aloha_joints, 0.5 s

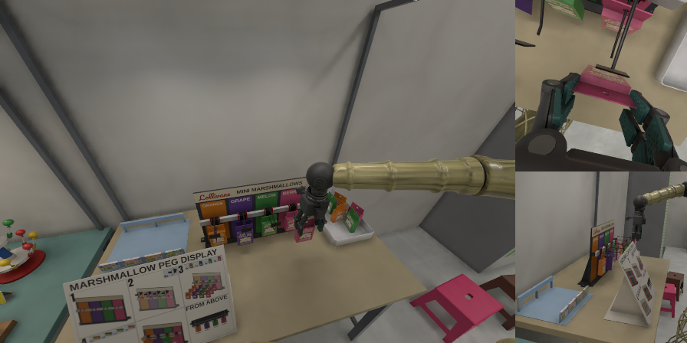R joints 115 54 64 129 -82 -77 57, 570 -195 230, 0 0 -100, 22 -97 0, 69. Torso joints 672. Base. Camera 139 -1 761, 84 0 -55, 0 -100 0
[2.011, 0.942, 1.110, 2.246, -1.430, -1.340, 1.001, 0.61, 0.672, 0.000, 0.000, 0.000]

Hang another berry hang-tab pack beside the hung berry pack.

[1.979, 0.927, 1.079, 2.227, -1.473, -1.300, 0.991, 0.60, 0.672, 0.000, 0.000, 0.001]
